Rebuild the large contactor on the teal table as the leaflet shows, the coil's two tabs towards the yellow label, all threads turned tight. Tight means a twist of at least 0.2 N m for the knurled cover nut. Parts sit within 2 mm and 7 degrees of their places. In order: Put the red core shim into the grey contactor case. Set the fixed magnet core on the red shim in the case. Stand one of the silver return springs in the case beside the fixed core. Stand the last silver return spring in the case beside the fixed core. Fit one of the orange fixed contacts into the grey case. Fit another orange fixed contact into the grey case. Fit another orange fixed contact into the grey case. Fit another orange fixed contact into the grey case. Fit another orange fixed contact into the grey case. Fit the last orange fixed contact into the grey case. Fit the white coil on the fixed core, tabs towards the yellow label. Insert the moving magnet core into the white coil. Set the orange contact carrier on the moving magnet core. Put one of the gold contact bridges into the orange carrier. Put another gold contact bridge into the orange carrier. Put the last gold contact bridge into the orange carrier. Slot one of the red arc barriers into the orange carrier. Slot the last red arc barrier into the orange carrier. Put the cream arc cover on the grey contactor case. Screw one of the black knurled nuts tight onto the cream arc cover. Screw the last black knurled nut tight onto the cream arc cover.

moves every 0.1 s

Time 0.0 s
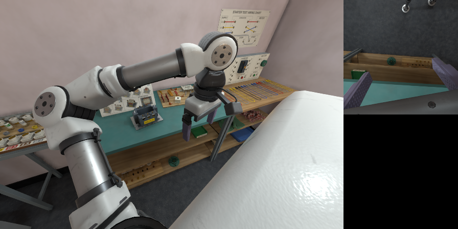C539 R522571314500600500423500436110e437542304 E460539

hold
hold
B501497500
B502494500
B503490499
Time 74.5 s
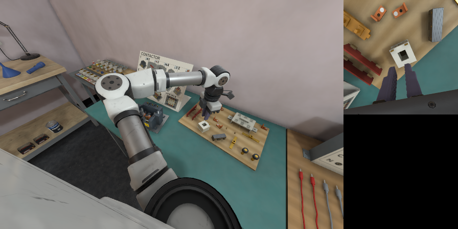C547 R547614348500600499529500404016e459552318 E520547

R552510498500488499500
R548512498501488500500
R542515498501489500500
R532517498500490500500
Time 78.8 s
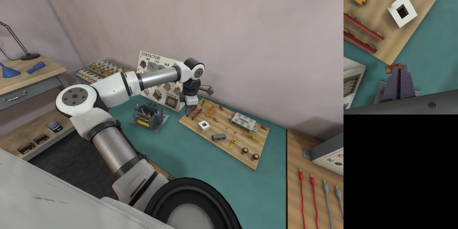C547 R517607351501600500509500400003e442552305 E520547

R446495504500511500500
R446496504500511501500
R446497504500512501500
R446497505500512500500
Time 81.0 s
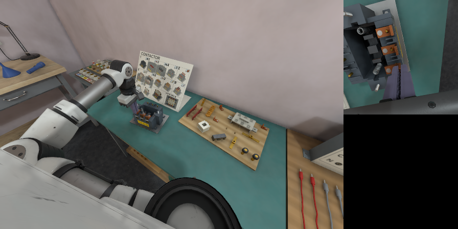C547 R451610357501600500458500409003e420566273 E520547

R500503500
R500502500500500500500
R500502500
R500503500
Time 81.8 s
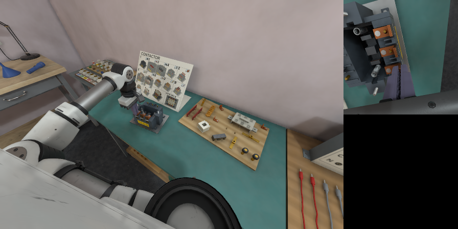C547 R451613357500600500457500410003e420567273 E520547

R500504500
hold
hold
R500501500500500500513
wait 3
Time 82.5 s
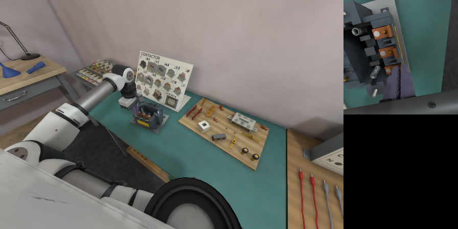C547 R451614357500600500457501409003e420568273 E520547

hold
hold
hold
hold
R500496500
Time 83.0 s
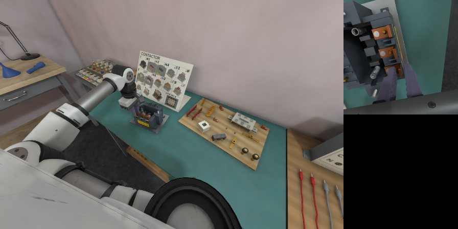C547 R451614357500600500457501409016e420568272 E520547

R501488500500499500500
R506483500500496500500
R515486501500492500500
R527491502500487500500
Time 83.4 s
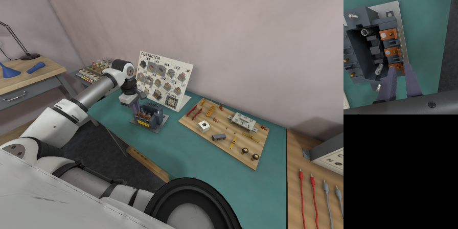C547 R454609357500600501463501407016e421565274 E520547

R540495503500484500500
R551497503500482500500
R559499504500481500500
R564501504500480499500
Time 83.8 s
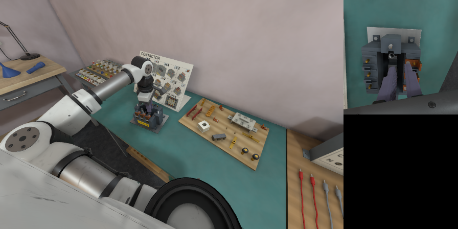C547 R475607358500600500488500401016e425561283 E520547

R566503504500479499500
R566504504500479500500
R566504505500480500500
R566505504500480499500
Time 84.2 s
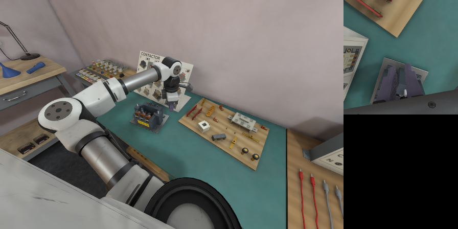C547 R503609360500600500517500402016e436557299 E520547

R565506504500480499500
R565507505500480500500
R566507505500480500500
R564509504500480499500
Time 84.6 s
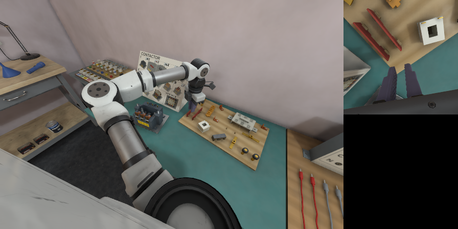C547 R531612361500600499545500411016e454554315 E520547

R561510504501480499500
R555511504501482500500
R549512504500483500500
R540514503500485499500
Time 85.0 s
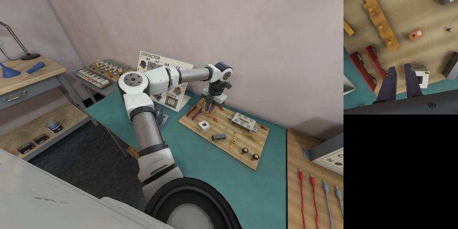C547 R555616363500600499568500426016e473554326 E520547

R531515502501488499500
R521515501501490500500
R511514501500493500500
R504511501500496500500
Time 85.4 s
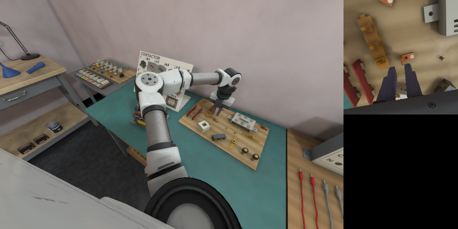C547 R565623363500600499578500438016e481557329 E520547

R501505500
hold
hold
R500500500
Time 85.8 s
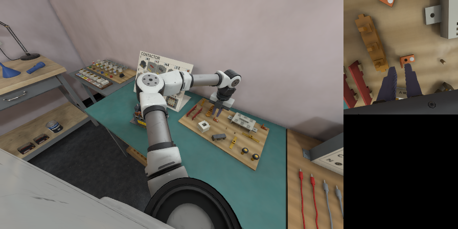C547 R565624363500600499579500439016e482557330 E520547

R500503500500500499500
R501508500
R501512500
R501514500
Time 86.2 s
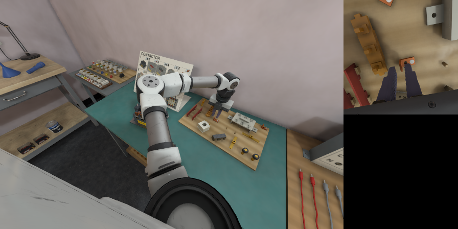C547 R565627363501600499579499439016e482559330 E520547

R500513500
R500510500
R500507500
hold
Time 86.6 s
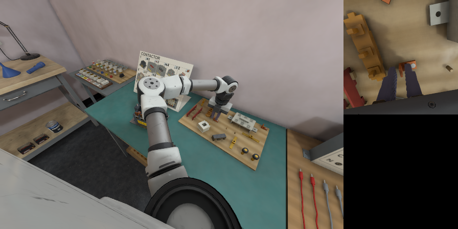C547 R565632363501600499579499439016e482561330 E520547

hold
hold
R500499500500500500484
hold
hold
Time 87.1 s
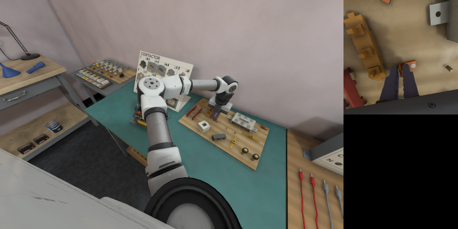C547 R565631363501600499579499439004e482561330 E520547

hold
hold
hold
R500495500
R500486500
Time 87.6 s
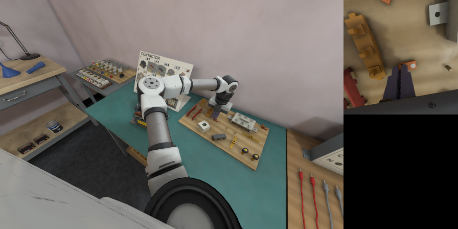C547 R565630363501600499579499439003e482561330 E520547

R500476500
R499471500500502500500
R492471501500506500500e494491496
R482475503500512500500
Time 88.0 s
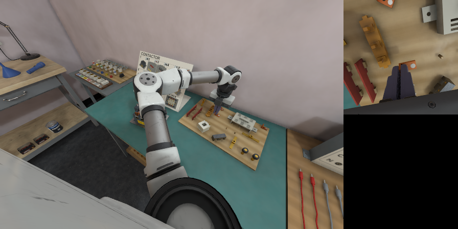C547 R563618364501600500575499434003e480556329 E520547

R468479505500517500500
R454482507500521500500
R444484508500524500500
R439487509500526500500
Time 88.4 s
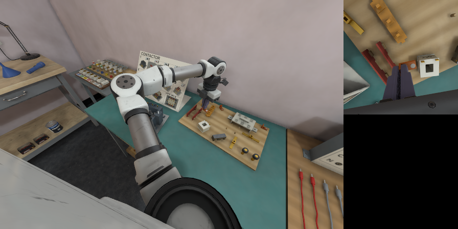C547 R543611367501600500550499413003e466554323 E520547

R436489509500527501500
R435491509500527501500
R434492509500526501500
R435493510500526500500
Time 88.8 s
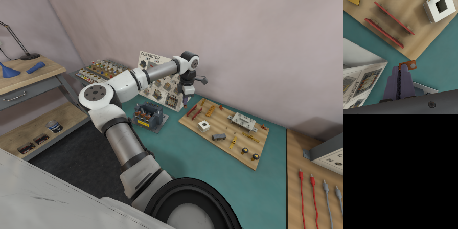C547 R515607371501600500514500401003e449556312 E520547

R437495510500526500500
R441496509500525501500
R447497507500523501500
R454499506500521501500
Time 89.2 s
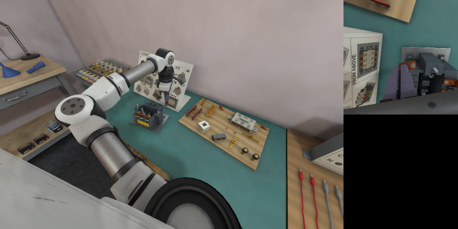C547 R491605374501600500478500402003e438559303 E520547

R462501506500518501500
R472504505500516501500
R482508503500512500500
R492512501500507500500
